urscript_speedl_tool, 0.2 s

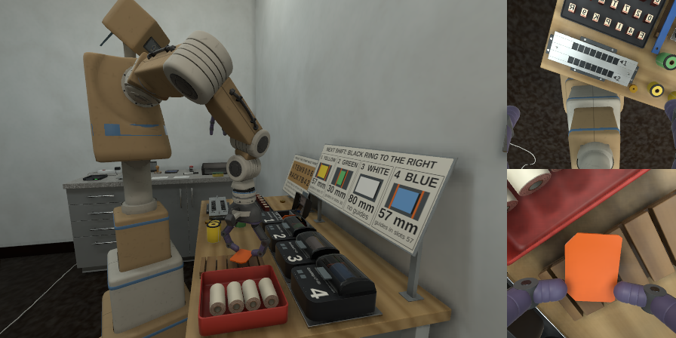R -24 323 559, 0 100 0, -90 0 43, 37, tips 0 -28 130, 0 26 130. L -164 4 1052, 0 100 0, 55 0 -84, 126, tips 0 75 146, 0 -74 147. Base. Camera 367, 0 16 99, 100 1 0

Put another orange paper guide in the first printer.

speedl(in_tool([-0.087, 0.017, -0.073, 0.00, -0.01, 0.69]), a=5) # right
rq_move(211) # right
set_thumb([0.000, 0.000, 0.000]) # right
set_index([0.000, 0.000, 0.000]) # right
speedl(in_tool([0.000, 0.000, 0.000, 0.00, 0.00, 0.00]), a=5) # left
rq_move(0) # left
set_thumb([0.000, 0.000, 0.000]) # left
set_index([0.000, 0.000, 0.000]) # left
set_base([0.000, 0.000, 0.00])
